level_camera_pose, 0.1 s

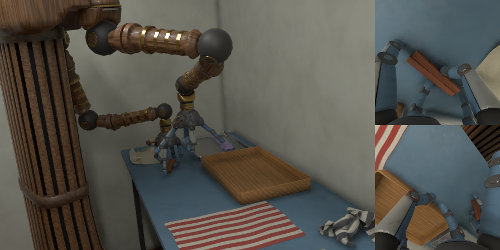R -29 536 1571, 0 100 0, -25 0 97, 17, tips 0 -18 179, 146 0 157, 0 18 179, -146 0 157. L -150 707 1862, 0 100 1, -99 0 15, 31, tips 0 24 179, 116 0 177, 0 -27 178, -115 0 177. Base. Camera 725, -2 26 97, 100 8 0
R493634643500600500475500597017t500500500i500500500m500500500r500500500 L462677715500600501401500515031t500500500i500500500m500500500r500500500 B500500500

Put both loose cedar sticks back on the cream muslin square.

Rr499500500 L462675715500600501401500515016t500493497m500512495r499500500
